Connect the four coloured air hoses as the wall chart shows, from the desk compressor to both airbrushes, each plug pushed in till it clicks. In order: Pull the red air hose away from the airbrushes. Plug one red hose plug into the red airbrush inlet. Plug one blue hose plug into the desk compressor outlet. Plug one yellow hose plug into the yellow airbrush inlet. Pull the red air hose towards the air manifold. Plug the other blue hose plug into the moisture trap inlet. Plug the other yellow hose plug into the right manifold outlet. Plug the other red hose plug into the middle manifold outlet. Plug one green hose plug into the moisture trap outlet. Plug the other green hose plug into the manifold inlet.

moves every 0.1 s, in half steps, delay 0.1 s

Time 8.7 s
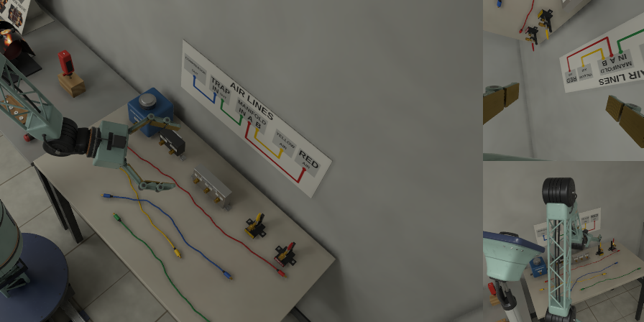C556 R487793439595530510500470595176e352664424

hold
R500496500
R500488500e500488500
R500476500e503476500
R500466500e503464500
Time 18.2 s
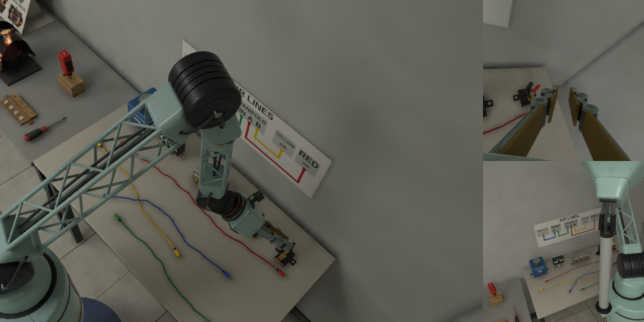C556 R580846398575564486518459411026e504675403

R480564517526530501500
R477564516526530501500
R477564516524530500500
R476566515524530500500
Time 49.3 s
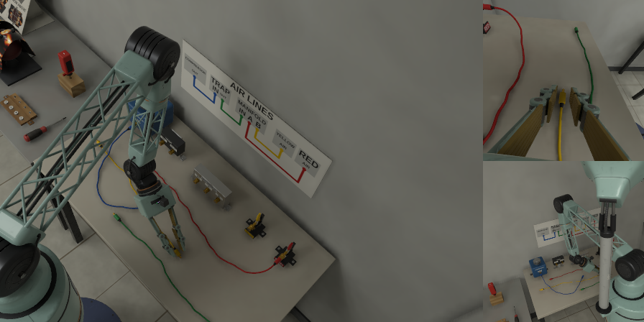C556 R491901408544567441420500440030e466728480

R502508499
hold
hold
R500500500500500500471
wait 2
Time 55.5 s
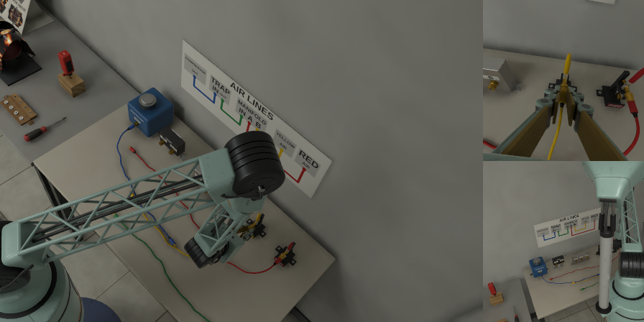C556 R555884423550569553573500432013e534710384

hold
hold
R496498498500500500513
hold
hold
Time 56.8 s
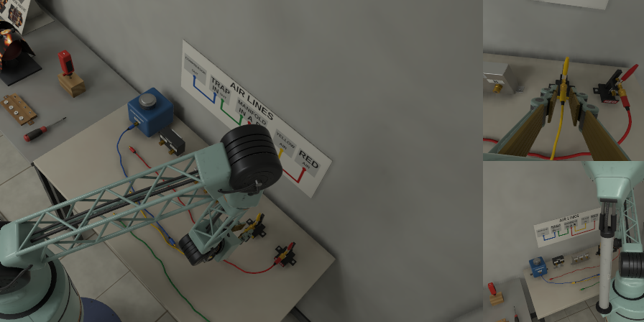C556 R550877422554569548566501425027e529704389

R447496536499528498500
R449508542498528497500
R450512543498528497500
R449510542498526497500
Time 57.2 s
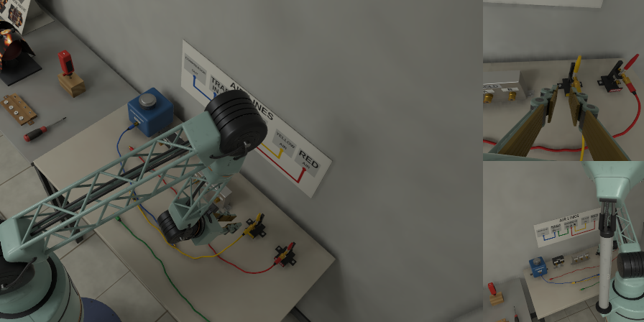C556 R539877430562568538551501414027e519707416

R449510539498526497500
R450512540496528498500
R449510542496528498500
R449510542497528500500
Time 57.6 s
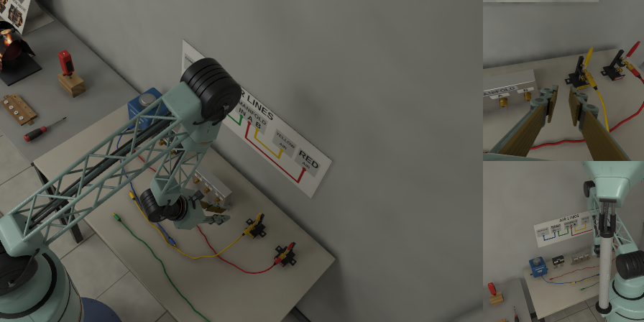C556 R528879438568568526535501406027e502711443

R449510542497528500500
R447510543496530498500
R445510547496530498500
R442510549496532498500
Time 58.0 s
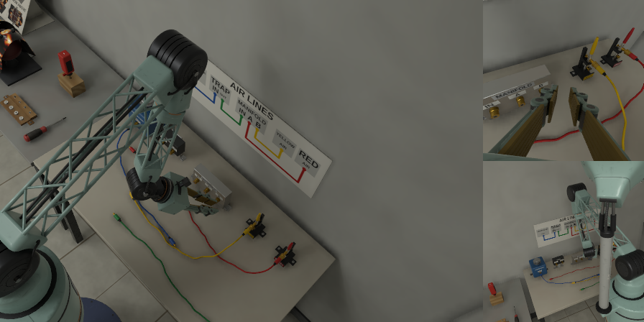C556 R518881446572568512516501401027e478711465

R437510550497534500500
R432512553497536500500
R430512557497538500500
R425512561497538500500
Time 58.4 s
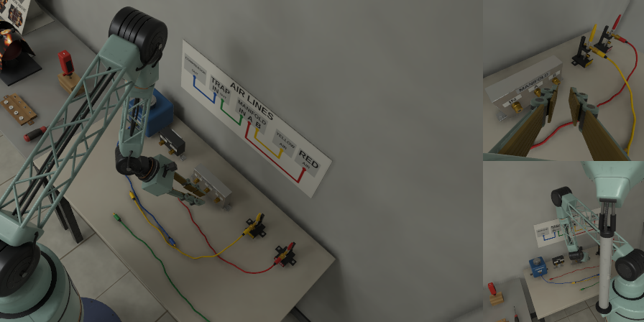C556 R505883457574567494492501400027e450710481

R424512562498538501500
R424514559498538501500
R427516559500536503500
R427516559500534503500
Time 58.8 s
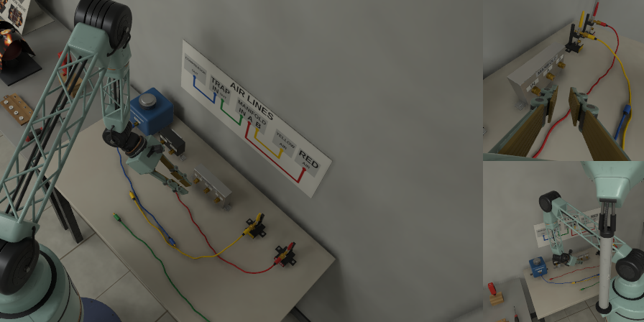C556 R489886469570566474466500406027e429712489

R432526556500534503500
R437540550501532502500
R452548536501528502500
R467544523501520502500
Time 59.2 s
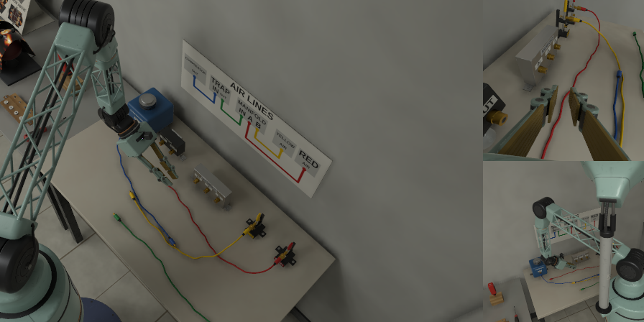C556 R476893479563566459445500417027e419721495

R484530512501510502500
hold
R500502500502500503500
hold
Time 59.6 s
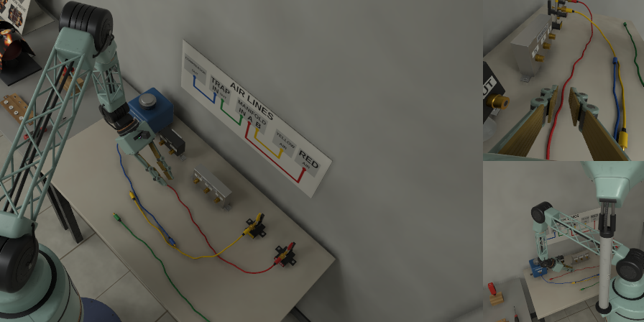C556 R474897481560566456441500420027e419725496

hold
R505504497
R513512491
R516516488
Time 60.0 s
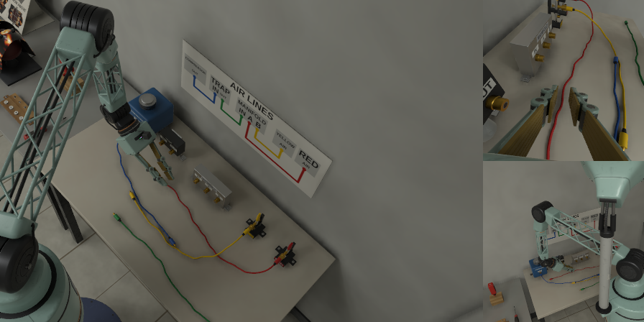C556 R475898480560567456441500419027e420725496

R510512490
R504510495
R502512499
R502512499
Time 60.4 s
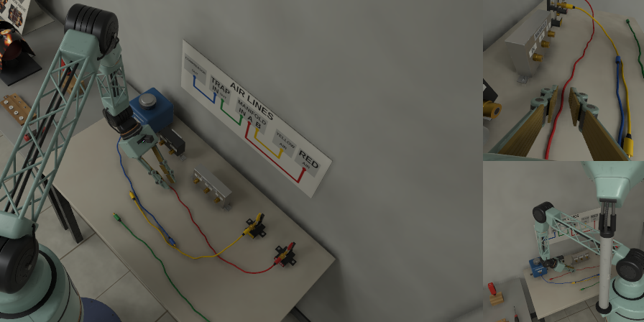C556 R476900479559567456441500420027e422727496

R502510499
R502508499
hold
R500500500500500500490
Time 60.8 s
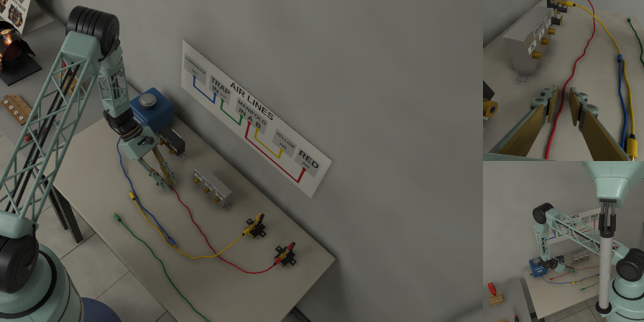C556 R477902478560567456441500420027e422729497

R500500500500500500490
R500500500500500500474
hold
hold
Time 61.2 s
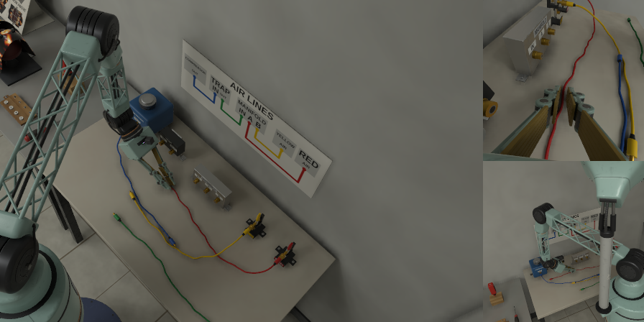C556 R477902478560567456441500420005e422729497

hold
hold
R507490493
R518478477
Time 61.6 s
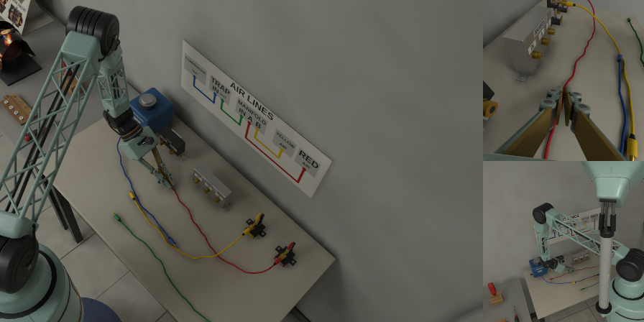C556 R477901478560567456441500420004e423728496

R535478456500504500500
R548486436500508500500
R558496427500510500500
R559498424500510500500
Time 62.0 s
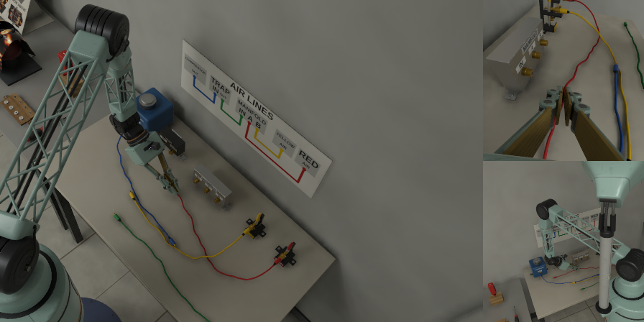C556 R487898466557568454437500422004e434724492

R559500424499510498500
R559500424497510500500
R557500428497510500500
R550502435499508498500
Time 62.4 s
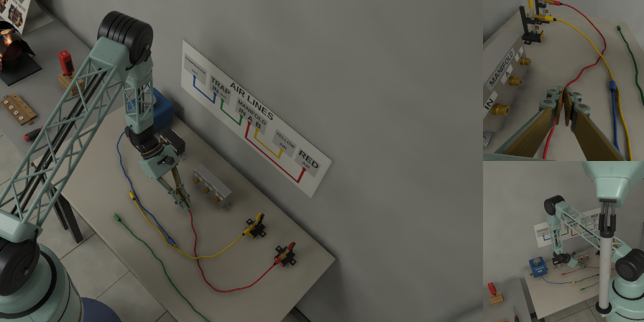C556 R499898450554568450432500427004e451723486

R537510449
R528516463499502498500
R517514478
R507506493
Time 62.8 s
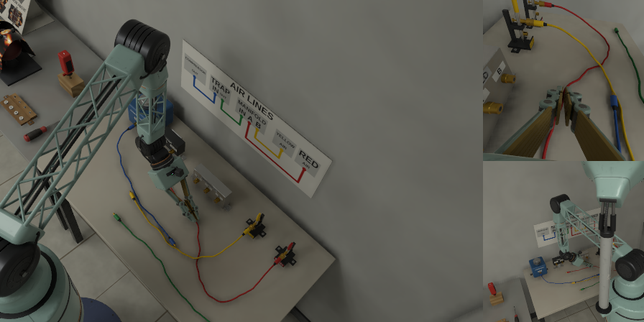C556 R506901441552567448430500429004e460726482

hold
hold
hold
R500500500500500500520
hold
